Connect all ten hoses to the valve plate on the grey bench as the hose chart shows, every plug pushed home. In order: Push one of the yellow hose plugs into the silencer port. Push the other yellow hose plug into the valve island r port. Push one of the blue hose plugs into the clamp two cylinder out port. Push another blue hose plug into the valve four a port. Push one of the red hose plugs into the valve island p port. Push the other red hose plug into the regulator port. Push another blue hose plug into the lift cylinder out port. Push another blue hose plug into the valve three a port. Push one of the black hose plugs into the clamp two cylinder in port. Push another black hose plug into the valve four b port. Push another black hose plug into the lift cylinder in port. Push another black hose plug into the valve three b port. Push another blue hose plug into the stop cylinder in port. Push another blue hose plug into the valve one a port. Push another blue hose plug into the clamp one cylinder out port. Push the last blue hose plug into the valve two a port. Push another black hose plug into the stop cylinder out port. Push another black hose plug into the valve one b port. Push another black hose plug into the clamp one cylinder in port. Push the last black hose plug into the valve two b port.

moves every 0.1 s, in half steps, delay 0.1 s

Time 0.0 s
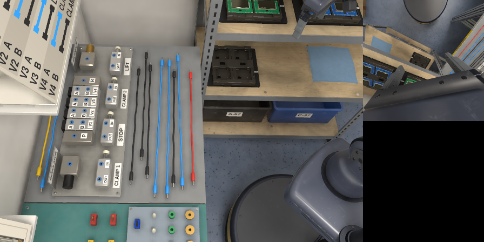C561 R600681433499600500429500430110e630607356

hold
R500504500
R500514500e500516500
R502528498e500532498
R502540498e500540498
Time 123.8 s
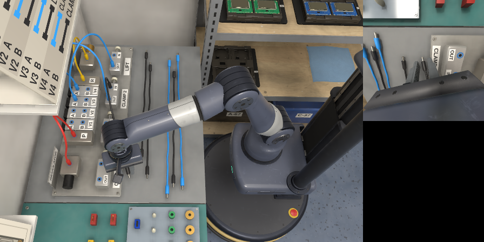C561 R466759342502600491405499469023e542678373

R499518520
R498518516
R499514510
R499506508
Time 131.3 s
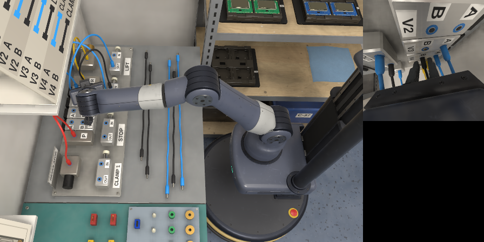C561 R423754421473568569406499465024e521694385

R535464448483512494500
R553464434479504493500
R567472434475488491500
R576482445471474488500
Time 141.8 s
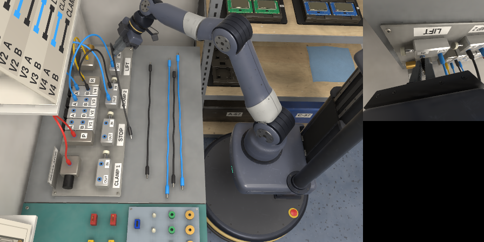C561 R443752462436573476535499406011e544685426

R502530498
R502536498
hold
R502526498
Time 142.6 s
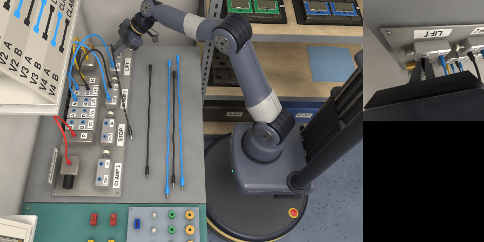C561 R443754462435572475535500406011e544685426

hold
hold
hold
R502494498500500502512
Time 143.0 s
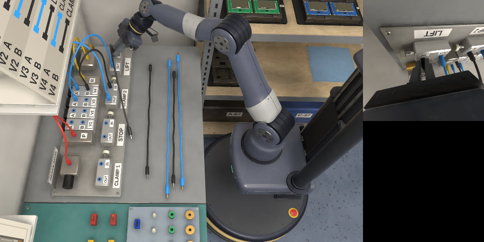C561 R443754462436573476535499406011e543685426

R504496499
hold
hold
R500500500
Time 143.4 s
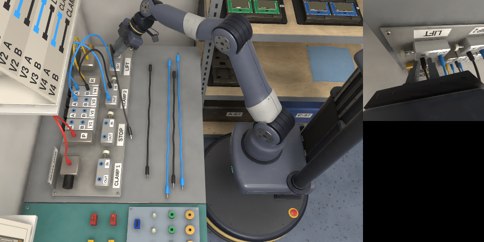C561 R443754462436573476535499406023e544685426

hold
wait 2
R510490499503508492500
R522482499504518486500
R530478484505528480500
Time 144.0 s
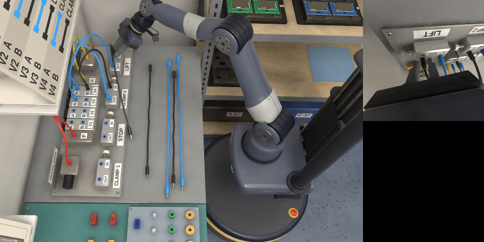C561 R445752462438576481529499404023e545683424

R535480464506536472500
R536482440506540471500
R536490422504540470500
R535494414500540470500
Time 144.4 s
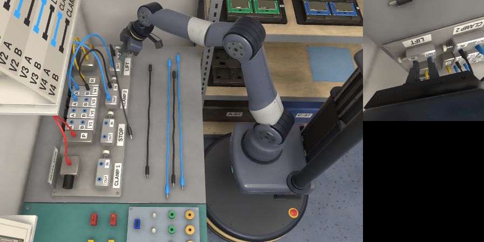C561 R452749452450587497504499400023e550676414

R536494408498540469500
R539496404496540471500
R539498404493540473500
R536500406491542473500
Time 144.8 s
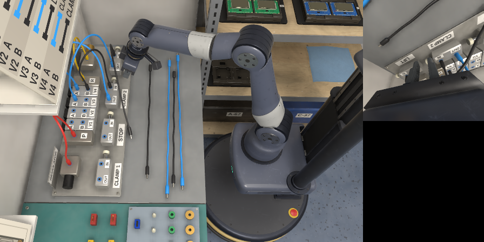C561 R459748432471595507474499404023e554671402

R532502405487542472500
R528504407485542474500
R524508410485542476500
R517512414483542478500
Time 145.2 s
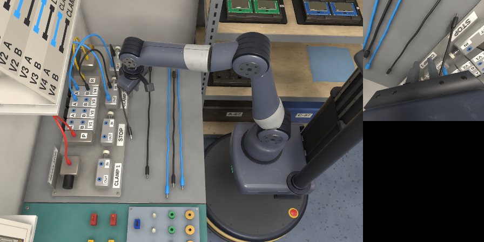C561 R466749411492600504444499417023e552671396

R511516417480544481500
R504520422480544483500
R498522425480544485500
R493524431479544487500
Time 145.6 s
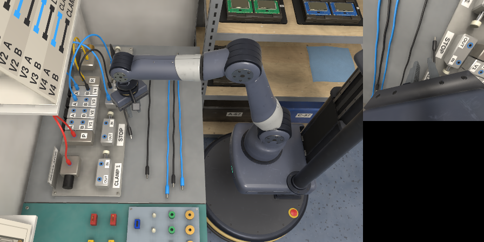C561 R468753393506599491420499440023e547674392

R488526434481544489500
R486522450485536492500
R488516466488526496500
R494508483492514499500
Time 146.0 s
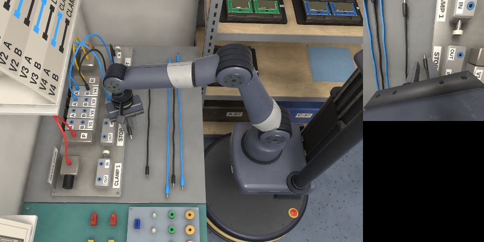C561 R464759379508597475405500468023e541677391

hold
hold
hold
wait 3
R502498502
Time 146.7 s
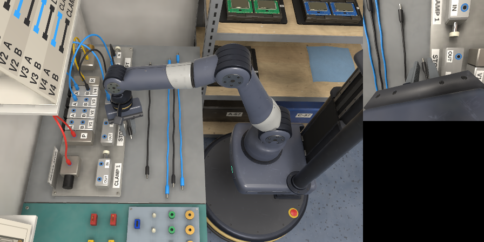C561 R464759379508596474405499470023e541677391

hold
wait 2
R503508508502504500500
R504518515504506501500
R502520516
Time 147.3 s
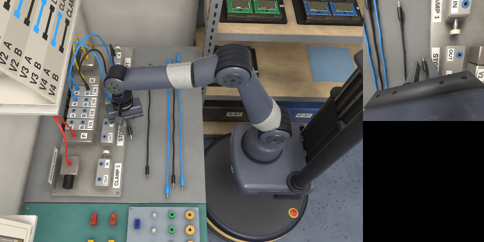C561 R464760380507596475404499471023e541677391

R498518514
R498514512
R499508508
hold
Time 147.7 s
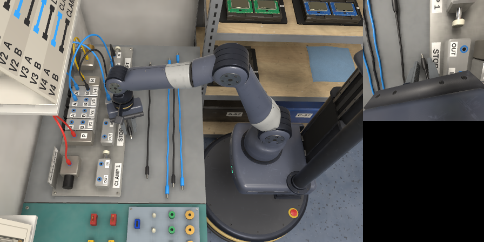C561 R464764383507597475404500472023e540678392

R502500500
R502500500500500500477
hold
hold
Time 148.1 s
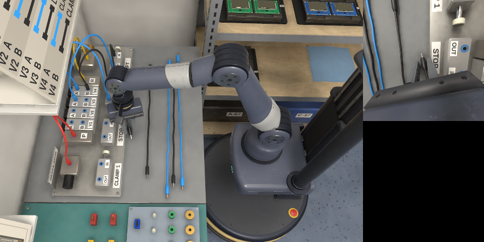C561 R464764383507597475404500472016e539678392

R502498500
hold
hold
R501482508508498503500
R500464518517496506500
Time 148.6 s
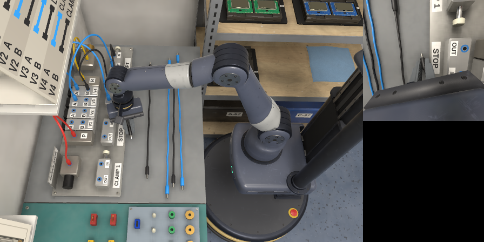C561 R464764383507597476404500472011e539678392

R490446531529492510500
R476438541539490513500
R460442545540488515500
R445452547540488515500
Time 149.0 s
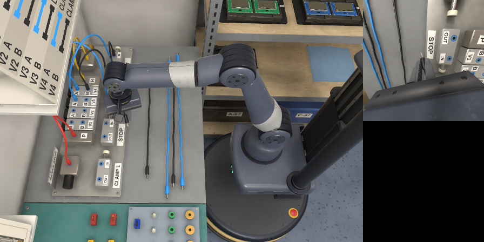C561 R460752390499600500406499466011e543676390

R430464545542490518500
R419472546542490520500
R418482542540488519500
R416490542540488519500
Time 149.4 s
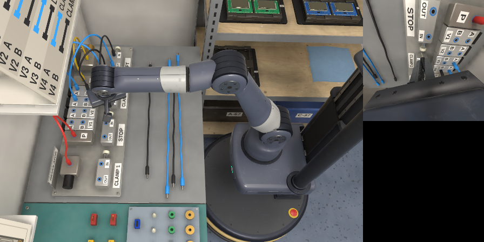C561 R444745400486595529409499458011e538679387

R418502538540488521500
R425512535538490521500
R442518527532492518500
R463520517523492513500
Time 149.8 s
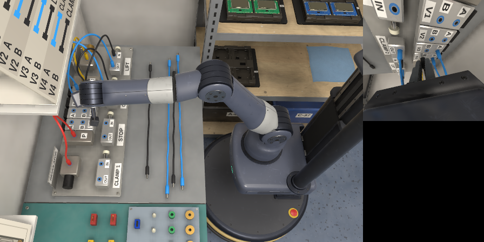C561 R427746408470580553413500451011e529686384

R483514508511494507500
hold
hold
hold
hold
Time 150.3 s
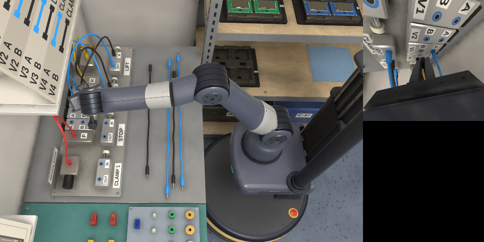C561 R423748410465574557414500448011e527688383

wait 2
R501502504502500500500
R501506504504500502500
R502508502
R500508500
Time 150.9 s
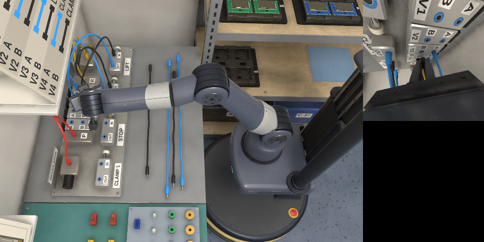C561 R423750410464573559414500448011e527689383

R500514502
R502518502
R504516502
hold
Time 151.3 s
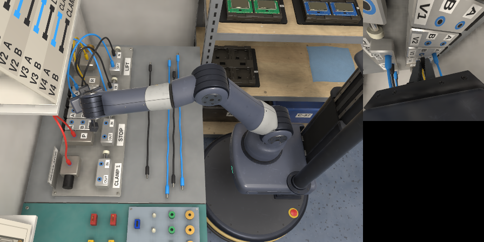C561 R423752410464572559414499448011e526689383

R502508502
hold
R502506502
R502514502
R502524502
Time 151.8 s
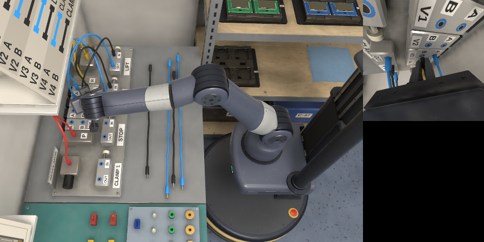C561 R423753410464572559414499448011e526689383

R502532502
R502536502
R502530502
hold
